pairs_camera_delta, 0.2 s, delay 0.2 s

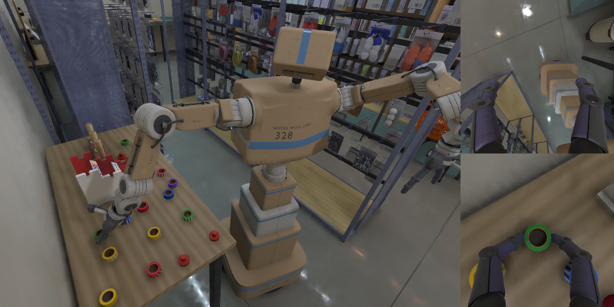R -464 290 837, -61 64 47, -2 -60 80, 41, tips 0 -29 146, 0 29 147. L 658 110 802, -5 80 60, -94 17 -30, 126, tips 0 75 146, 0 -74 147. Base. Camera 772, 5 -80 -60

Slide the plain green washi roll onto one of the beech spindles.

R: position x=-6 y=-28 z=-11 rotation rx=-0.3 ry=+0.4 rz=+0.6 grip=-17 thumb thumb_x=+0 thumb_y=+11 thumb_z=-3 index index_x=+0 index_y=-18 index_z=-5 | L: position x=+0 y=+0 z=+0 rotation rx=-0.1 ry=+0.0 rz=+0.0 | base forward=+0 left=+0 turn_left=+0.0
